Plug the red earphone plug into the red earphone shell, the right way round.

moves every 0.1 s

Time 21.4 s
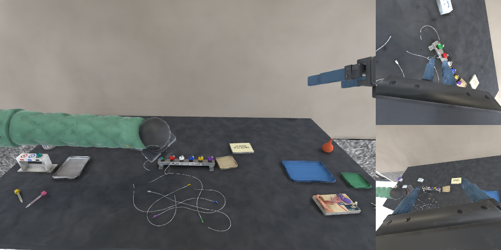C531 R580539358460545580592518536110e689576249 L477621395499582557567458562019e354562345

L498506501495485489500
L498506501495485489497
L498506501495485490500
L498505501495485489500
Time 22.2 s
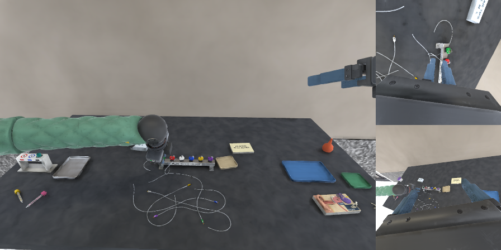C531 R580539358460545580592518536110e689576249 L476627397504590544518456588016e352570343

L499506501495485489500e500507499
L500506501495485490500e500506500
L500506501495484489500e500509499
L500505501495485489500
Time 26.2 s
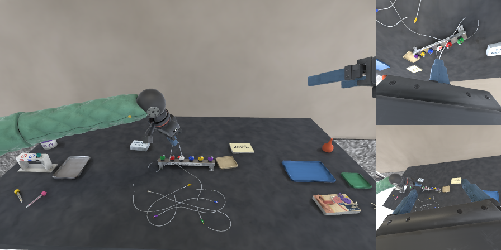C531 R580539358460545580592518536110e689576249 L488612403528591531426500568000e354575345

L486476488
L481483483e485491488
L476490479
L474498477
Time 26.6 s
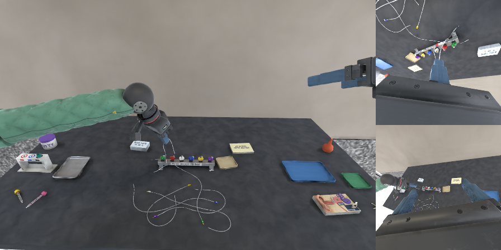C531 R580539358460545580592518536110e689576249 L480607396528591531426500568000e347571339

L475503477
L475506478
L476507479
L479507481
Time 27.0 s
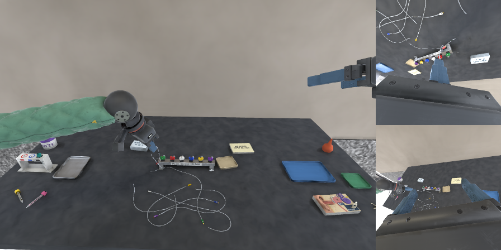C531 R580539358460545580592518536110e689576249 L470610388528591531426500568000e338571329

L483506483
L489504488
L493502493
L497500496
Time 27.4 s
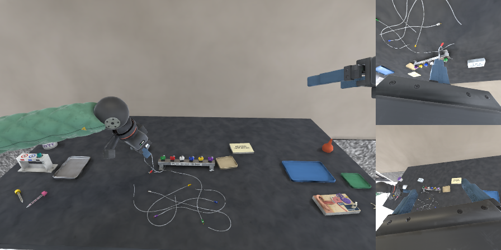C531 R580539358460545580592518536110e690576249 L466612384528591531426500568000e333571323

L498499498
hold
hold
hold
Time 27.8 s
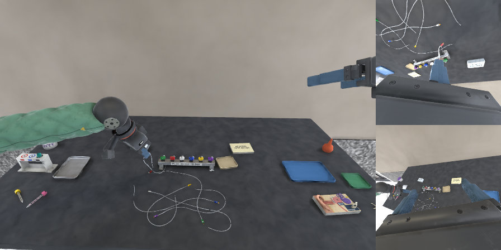C531 R580539358460545580592518536110e689576249 L465612383528591531426500568000e332571322

hold
L501498499
hold
hold
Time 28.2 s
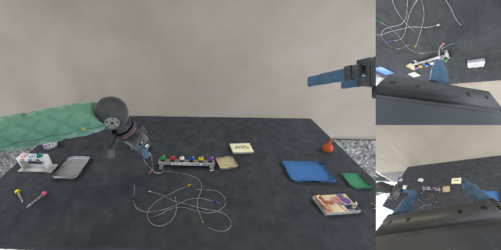C531 R580539358460545580592518536110e689576249 L466612384528591531427500568000e332571322

hold
hold
hold
hold
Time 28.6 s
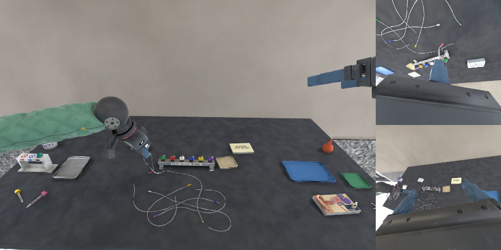C531 R580539358460545580592518536110e689576249 L466612384528591531427500568000e332571322

L500499499
hold
L500498499500501500500
L501496500500504500500
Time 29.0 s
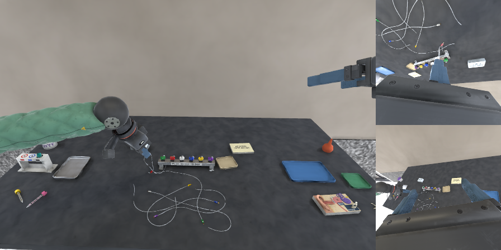C531 R580539358460545580592518536110e689576249 L466612383528591530427500568000e332571322

L502494501500507500500
L502492502500511500500
L502490502500515500500e501494503
L503488503500517500500e503496505
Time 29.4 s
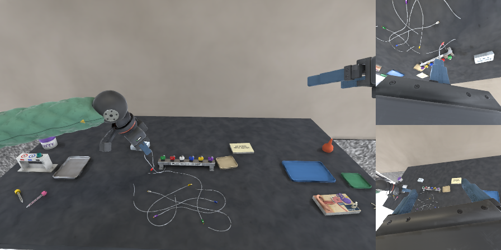C531 R580539358460545580592518536110e689576249 L467609385532591526438500579000e333570323

L504487503500519499500e505499506
L504487504500520499500e507500508
L504486504500519500500e506500509
L504487503500519500500e507500510
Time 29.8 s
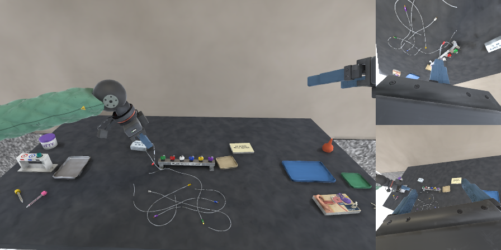C531 R580539358460545580592518536110e689576249 L468604387538591516462500592000e334569324

L504487503500519500500
L503488504500519500500
L503487504500519500500
L504487503500519500500
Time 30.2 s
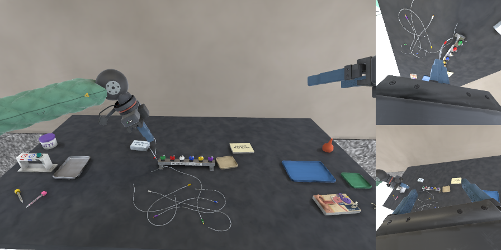C531 R580539358460545580592518536110e689576249 L470599388541591504489500599000e337568328

L504486503500519500500
L503486504500519500500
L503487503500519500500
L504487503500520500500
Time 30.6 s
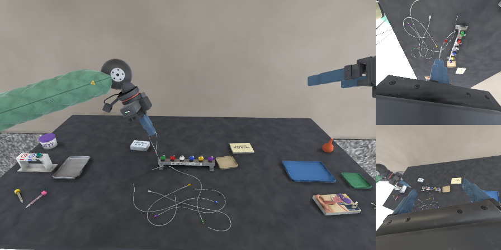C531 R580539358460545580592518536110e689576249 L472593390541591491521500598000e341568333

L503488503500518500500
L503490502500515500500e513497514
L501492502500511500500e512498512
L501494500500507500500e509500509
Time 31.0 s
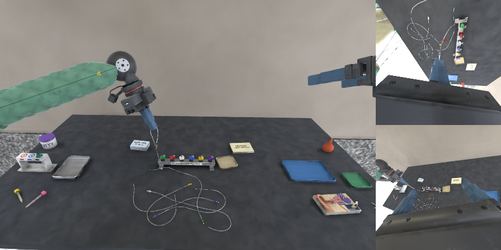C531 R580539358460545580592518536110e689576249 L473589392538591483540500592000e345567337

L500496500
L499498499500501500500
hold
L500499499
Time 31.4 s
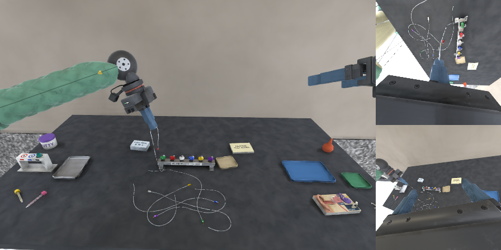C531 R580539358460545580592518536110e689576249 L473589392538591482542500591000e346566338

hold
hold
hold
hold
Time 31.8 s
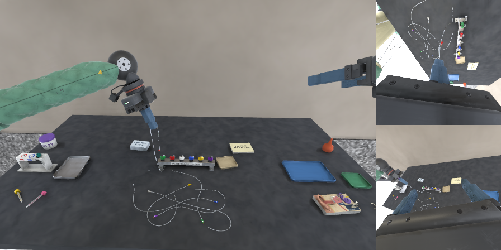C531 R580539358460545580592518536110e689576249 L473589392538591482542500591000e346567338

hold
hold
hold
hold
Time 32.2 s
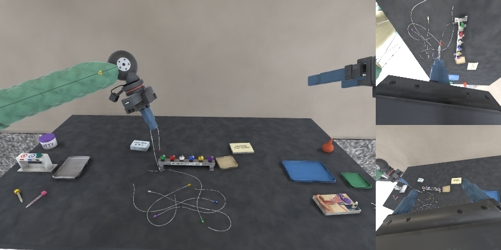C531 R580539358460545580592518536110e689576249 L473589392538591482542500591000e346567338

R499499499
R499500500500501501500
R498501501499501502500
R497502502498502503500
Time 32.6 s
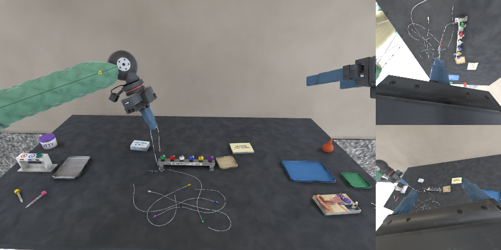C531 R579539358460545580592520534110e689576250 L473589392538591482542500591000e346567338

R496503504498503504500e496502510
R495504505497504505500e497502510
R494505506497504506500e496505512
R493507506496505507500e495506514
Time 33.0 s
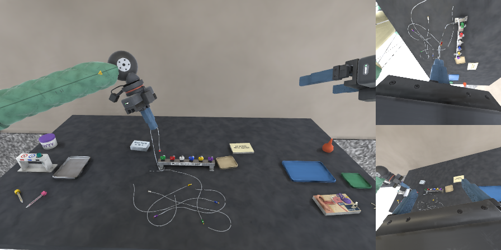C531 R577542361461546580592529528110e688577252 L473589392538591482542500591000e346566338

R492508508495505508500e495506515
R491508509495506509500e494505516
R489510510495507510500e493507518
R488511510495508511500e493508518
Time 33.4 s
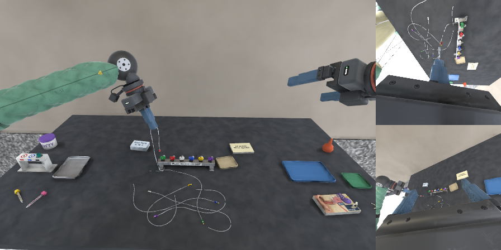C531 R573547366462546580589543517110e687578258 L473589392538591482542500591000e346566338

R487512511494508512500e492507519
R486513511493508512500e493506519
R484514512493509513500e492507521
R483515512493510514500e490507522
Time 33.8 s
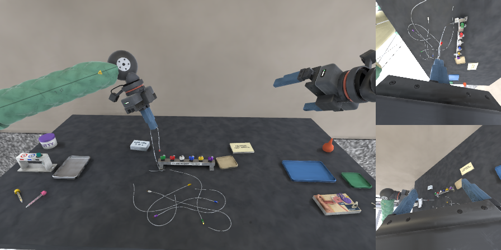C531 R568553371464547580580560501110e684580265 L473589392538591482542500591000e346567338

R482515512493510515500e489505522
R480516512493510515500e490506522
R480516511493511515500e488507524
R478517511493511516500e486507525
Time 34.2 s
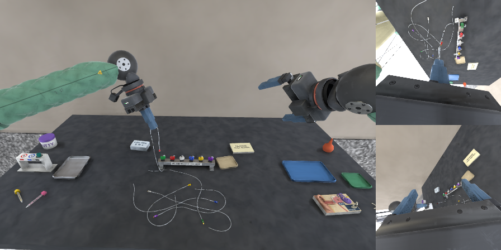C531 R561559376465548581566574485110e680581274 L473589392538591482542500591000e346566338

R477518511493511516500e485506525
R477518511493511516500e486505524
R475518510493511517500e486504524
R475519508494512517500e486504523
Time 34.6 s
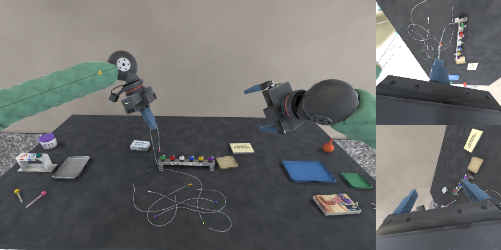C531 R549569382467548582539585466110e675583283 L473589391538591482542500591000e346566337

R474519507494512518500e483506524
R472519506494511518500e483504524
R472519506494511518500e483503524
R472518505494511518500e484502523
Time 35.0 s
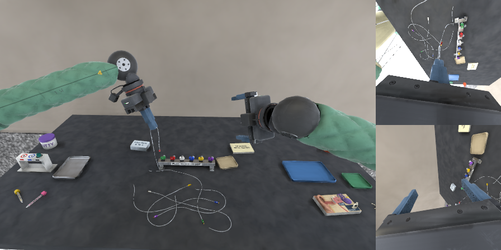C531 R538577385469546583510589455110e668584293 L473590391538591482542500591000e346566337

R472519504494510518500e483504522
R472519503494510519500e481503522
R472518501495510518500e481501522
R471518500495510519500e481500522
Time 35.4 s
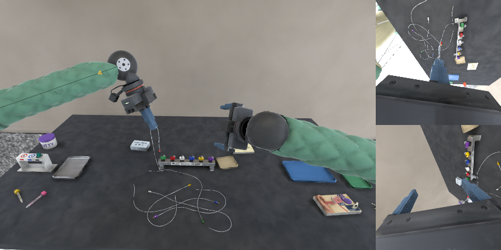C531 R525586387469544584479583449110e661584302 L473590391538591482542500591000e346566337

R472518499496509518500e482500520
R473517498496508518500e481500519
R474516497496508517500e481500519
R474517496496507518500e481500518
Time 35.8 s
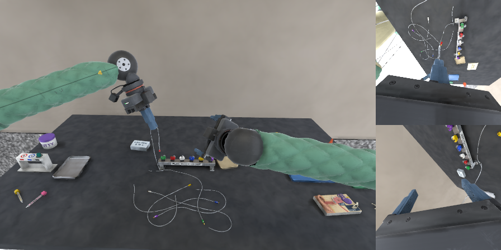C531 R514594387469541586452571449110e654583310 L473590391538591482542500591000e347566337

R474516495496507517500e481499518
R475515494496506517500e483499516
R477514494496505516500e482499515
R478514494497505516500e484499514
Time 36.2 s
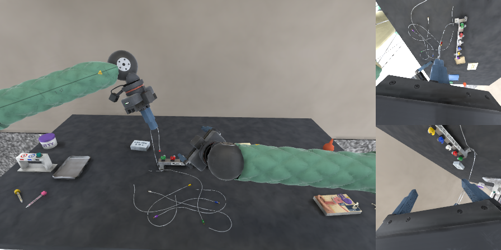C531 R504601385466537586432554450110e647583317 L473589391538591482542500591000e347566337

R479513494497505515500e484499514
R479512492497504514500e482498514
R481512492497503513500e485498512
R482511492497503513500e486498511
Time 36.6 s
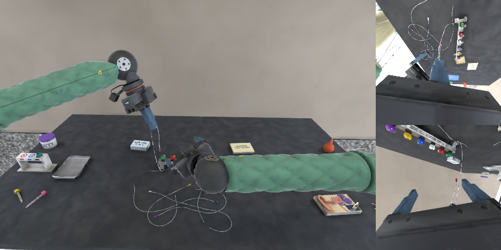C531 R495606383464534587420537453110e640581323 L473589391538591482542500591000e347566337

R485509493497502512500e487498509
R485509492498502512500e488499509
R487509493498502511500e489500508
R488507493498501509500e489500507
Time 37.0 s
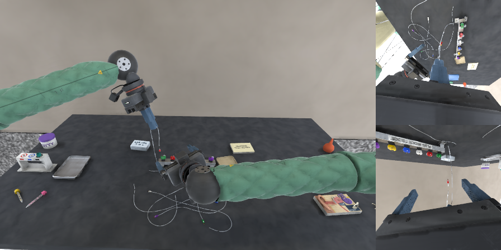C531 R489611380462530587414522455110e635581327 L473589391538591482542500591000e347566337

R490506493498501508500e491499506
R491505494498501507500e492498506
R493504495498501506500e493499505
R494503495499500505500e493499504
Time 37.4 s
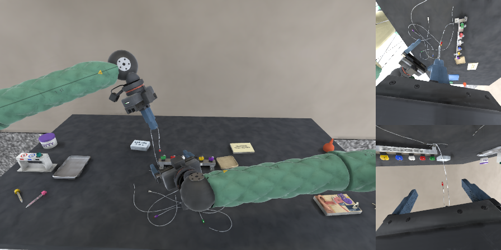C531 R485613378460529587411511455110e631580329 L473589391538591482542500591000e347566337

R496503496499500504500e494499503
R497502497499500503500e496500502
R498500498500500502500e498501501
R499499498500500501500e499500501
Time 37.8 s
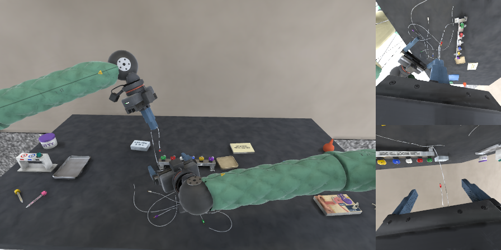C531 R483615378459528587411508455110e630580330 L473590391538591482542500591000e347566337

hold
hold
hold
hold
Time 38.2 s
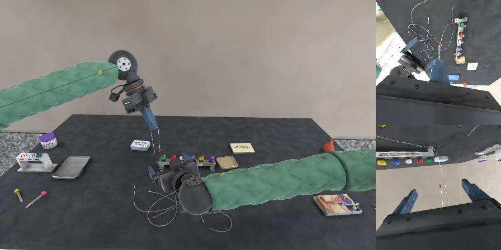C531 R483615378459528587411508455110e630579330 L473589391538591482542500591000e347566337

hold
R501498498
R502497497
hold
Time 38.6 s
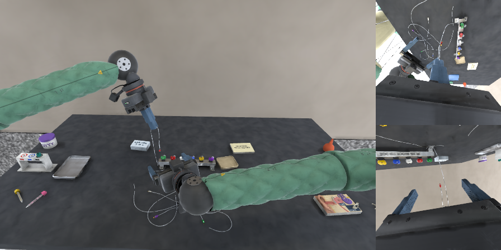C531 R483614377459528587411508455110e630579330 L473589391538591482542500591000e347566337

hold
hold
R499499502500500500460
R497499505500499500460
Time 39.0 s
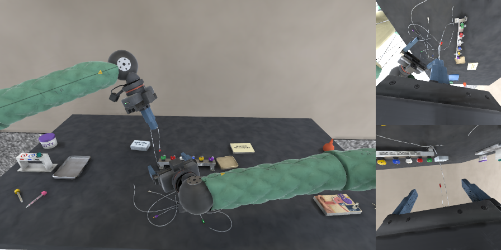C531 R483614378459528587411508455110e630579330 L473589391538591482542500591000e347566337

R495499508501498499460
R494498510501498498460
R494498512501498498460
R493499513501498498460e493494505
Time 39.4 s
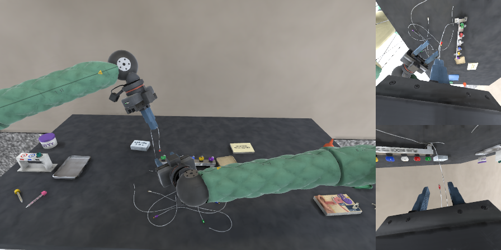C531 R481614382457528586412510453046e628578332 L473589391538591482542500591000e347566337

R493499513500498498469e494493505
R494499512500498498500e492493505
R495499511500498498500
R495499509501498499500
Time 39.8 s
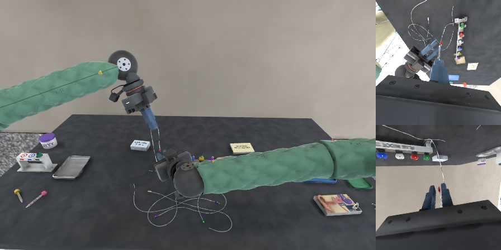C531 R478615388456529585414513450015e625574333 L473590391538591482542500591000e347566337

R497498506501498499500
R498499503
hold
hold
hold
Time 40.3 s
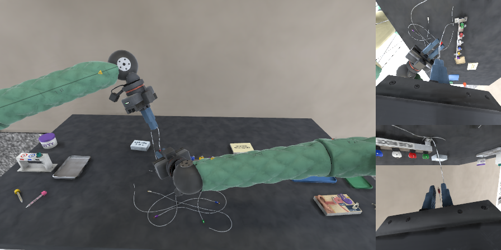C531 R477615390454529584415514449015e625574334 L473589391538591482542500591000e347566337

R501499499500500500485
hold
hold
hold
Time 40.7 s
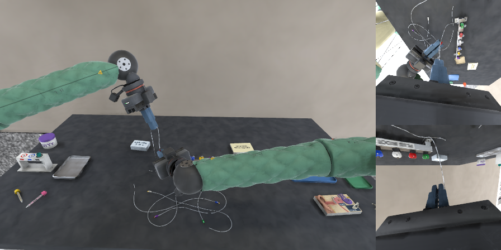C531 R477615391454529584415514449004e625574334 L473589391538591482542500591000e347566337

hold
hold
L495501500
L489504502
L483507504
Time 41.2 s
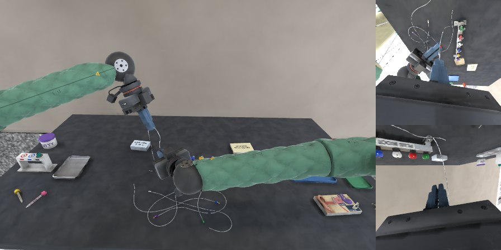C531 R477615391454529584415514449004e624574334 L470591392538591482542500591000e346567336

R500498499 L480511505
L478516506
L478519507
L482518506
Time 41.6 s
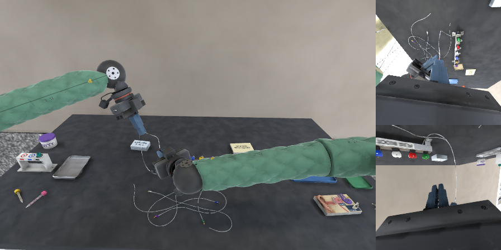C531 R477615391454529584415514449004e625574334 L461598395538591482542500591000e341569331

L485517505
L491512502
L495507501501500500522
L498503500
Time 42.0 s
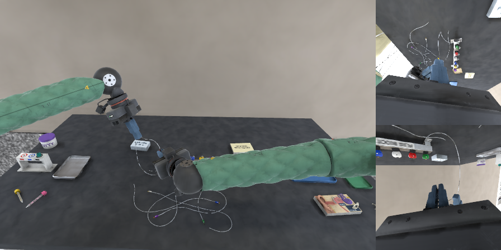C531 R477615391454529584415514449004e625574334 L457604397538591483542500591003e339571328

hold
hold
hold
hold
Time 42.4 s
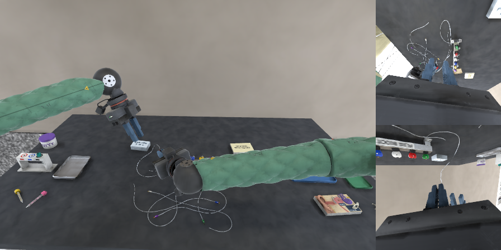C531 R477615391454529584415514449004e625574334 L457604397538591483542500591022e339571328

hold
hold
L502498498
hold
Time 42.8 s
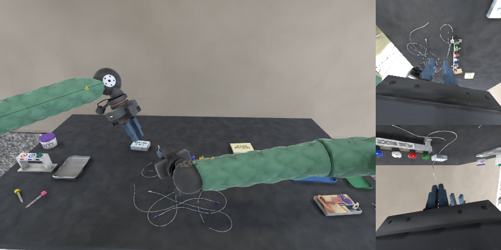C531 R477615391454529584415514449004e625574334 L457604397538591483542500591022e339571328

hold
hold
hold
hold
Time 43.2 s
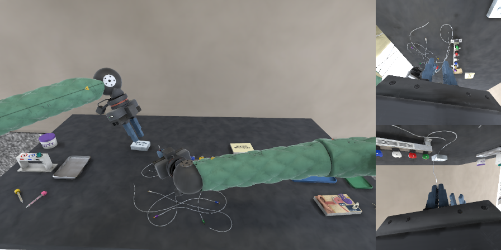C531 R477615391454529584415514449004e625574334 L457604397538591483542500591022e339571328

hold
hold
hold
R504500502498503500500 L499496501
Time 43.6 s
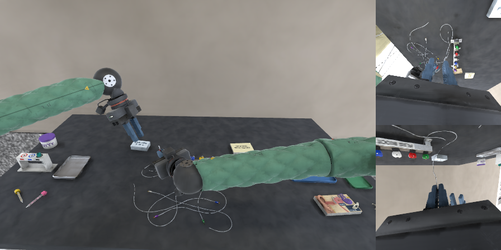C531 R477615391454529584415514449004e625574334 L457604397538591483542500591022e339571328

R508501506496506500500 L496494504
R511503511493508500500e494497503 L492490507
R513505514491511501500e493496504 L488487511
R513507516490514501500e489499506 L484484514
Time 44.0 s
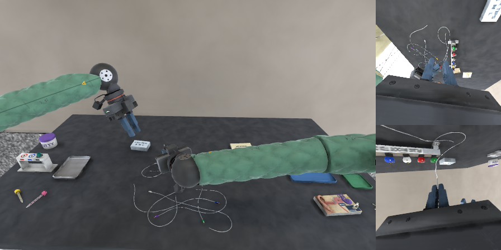C531 R481618396466538586409508460004e623573335 L453600401538591483542500591022e338570328

R513509517489515500500e486502507 L483482516
R512510516488516500500e483503508 L482481518
R510509515488516501500e482503508 L482480518
R507510513488516501500 L482481517
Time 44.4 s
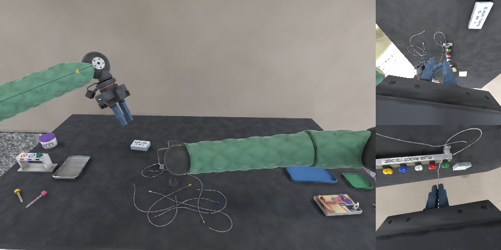C531 R486622403485553584402502481004e618573337 L445593409538591483542500591022e339568328

R505511510488516500500 L483481516
R503513509488516500500 L485484514
R501512508488515501500e474509509 L488486511
R500511506489513501500 L492491507
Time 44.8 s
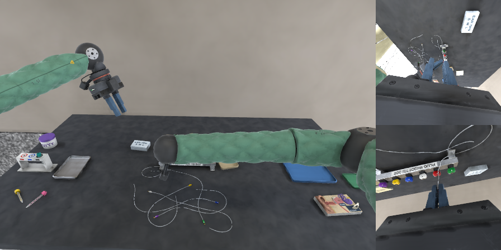C531 R487627407500565576400500500004e610576341 L440588414538591483542500591022e340566329

R499509504491512500500 L496493504
R499507502494509500500
R498504500496506500500
L501498498
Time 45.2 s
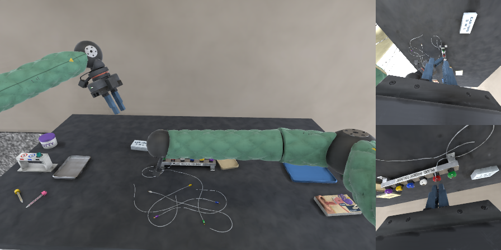C531 R486631408510573568401500514004e603578343 L439586416538591483542500591022e340565329

R500499499
hold
hold
R501501499
R501505499
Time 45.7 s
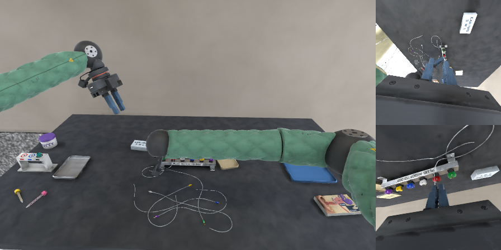C531 R486632409510573568401500514004e603579343 L438586416538591483542500591022e340565329

R501506499
R501504499500500501500
hold
hold
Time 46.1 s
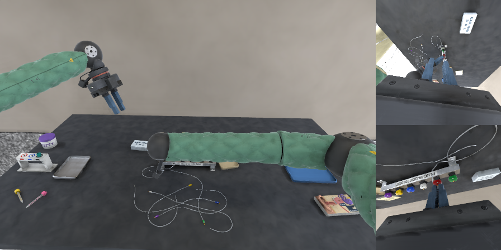C531 R486634409510573568401500515004e603581342 L438586416538591483542500591022e340565329

hold
R500500498
R500502498
R501503498
R501502499e496502501
